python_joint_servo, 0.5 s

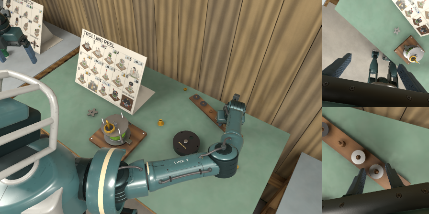R joints 85 74 -104 64 -77 53 -14, 498 -599 29, 34 0 -94, 1 -100 0, 46. L joints 147 33 -122 81 -46 102 -140, 438 208 415, 0 0 -100, 0 -100 0, 110. Torso joints 373. Base. Camera -223 -403 990, 64 9 -77, 11 -99 -3
right.servo_j([1.483, 1.298, -1.823, 1.112, -1.351, 0.922, -0.253])
right.gripper.move(0.046)
left.servo_j([2.562, 0.576, -2.122, 1.421, -0.799, 1.779, -2.446])
left.gripper.move(0.110)
torso.move(0.373)
base.move(0.000, 0.000, 0.000)

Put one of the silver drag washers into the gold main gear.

right.gripper.move(0.023)
